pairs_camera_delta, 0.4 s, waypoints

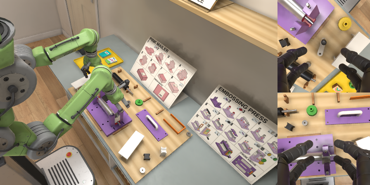R -91 56 901, 21 47 86, 57 65 -50, 41, tips 18 -28 147, 18 28 146, -18 28 146, -18 -28 147. L -263 -100 1045, -9 67 74, -97 -22 8, 66, tips 19 41 146, 18 -41 146, -18 -40 146, -18 41 146. Base. Camera 895, 9 -66 -74

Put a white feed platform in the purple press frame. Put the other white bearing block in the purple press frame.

R: position x=+58 y=+3 z=+7 rotation rx=-0.6 ry=+16.6 rz=+29.6 grip=+1 thumb thumb_x=+0 thumb_y=+0 thumb_z=+0 index index_x=+0 index_y=+0 index_z=+0 middle middle_x=+0 middle_y=+0 middle_z=+0 ring ring_x=+0 ring_y=+0 ring_z=-1 | L: position x=-28 y=-19 z=+44 rotation rx=-1.0 ry=+8.3 rz=+9.4 grip=+1 thumb thumb_x=+0 thumb_y=+0 thumb_z=+0 index index_x=+0 index_y=+0 index_z=+0 middle middle_x=+0 middle_y=+0 middle_z=+0 ring ring_x=+0 ring_y=+0 ring_z=+0 | base forward=+0 left=+0 turn_left=+0.0
